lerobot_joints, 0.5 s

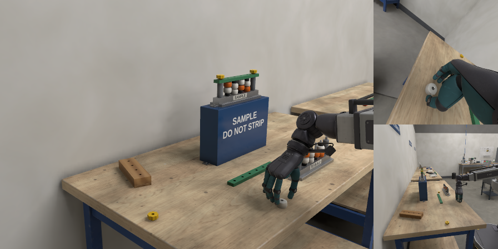R joints -2 80 35 37 -78 -90, 550 133 33, 0 -1 -100, 8 100 -1, 44, tips 15 18 122, 21 77 123, 4 77 123, -13 77 120, -28 79 107. Torso joints 670. Base. Camera -78 921 526, 79 -55 -27, -58 -82 0
{"j1.pos": -2.4, "j2.pos": 80.4, "j3.pos": 35.3, "j4.pos": 37.2, "j5.pos": -78.3, "j6.pos": -90.2, "grip.pos": 47, "thumb_x.pos": 15.1, "thumb_y.pos": 18.5, "thumb_z.pos": 122.2, "index_x.pos": 21.4, "index_y.pos": 77.1, "index_z.pos": 122.6, "middle_x.pos": 4.2, "middle_y.pos": 77.2, "middle_z.pos": 122.8, "ring_x.pos": -12.7, "ring_y.pos": 77.3, "ring_z.pos": 119.7, "little_x.pos": -27.8, "little_y.pos": 78.9, "little_z.pos": 107.0, "t1.pos": 669.8, "forward.pos": 0.0, "left.pos": 0.0, "turn_left.pos": 0.0}

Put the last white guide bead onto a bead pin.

{"j1.pos": -2.4, "j2.pos": 78.6, "j3.pos": 38.5, "j4.pos": 37.5, "j5.pos": -76.8, "j6.pos": -91.4, "grip.pos": 28, "thumb_x.pos": 15.2, "thumb_y.pos": 27.5, "thumb_z.pos": 122.2, "index_x.pos": 21.4, "index_y.pos": 67.6, "index_z.pos": 122.6, "middle_x.pos": 4.2, "middle_y.pos": 67.1, "middle_z.pos": 122.8, "ring_x.pos": -12.6, "ring_y.pos": 66.7, "ring_z.pos": 119.7, "little_x.pos": -27.8, "little_y.pos": 70.0, "little_z.pos": 108.2, "t1.pos": 669.8, "forward.pos": 0.0, "left.pos": -0.1, "turn_left.pos": 0.0}
